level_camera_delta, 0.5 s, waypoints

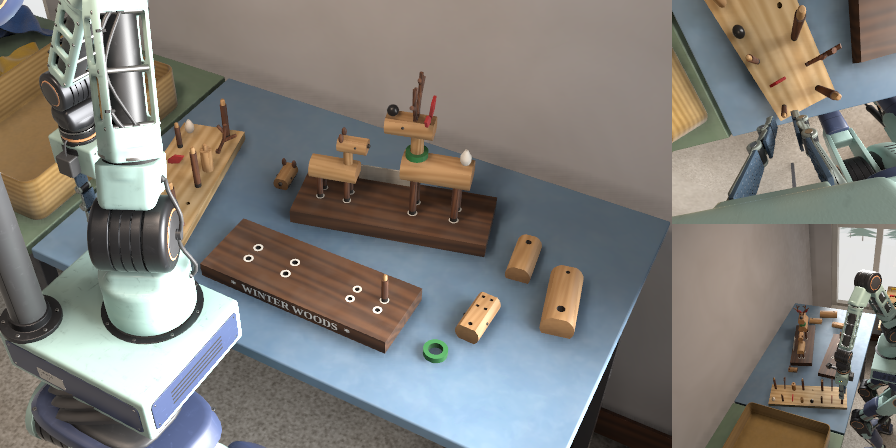R -442 1093 1212, -1 100 0, 86 0 -50, 28. Base. Camera 1208, -1 68 73, 100 2 0

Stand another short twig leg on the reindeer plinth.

R502552500501500499500 B500500500
